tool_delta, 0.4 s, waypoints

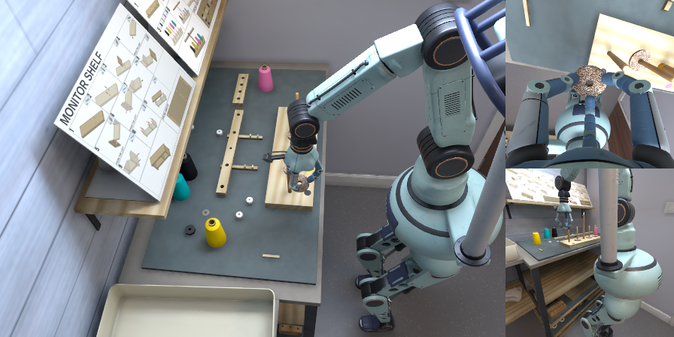R 58 1016 739, -2 100 1, 42 0 91, 40, tips 0 -27 147, 25 15 147, -24 15 147. Base. Camera 2053, -6 79 61, 100 8 0

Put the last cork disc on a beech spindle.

R521550477500498506486t500518492i478487489m522487489 B500500500
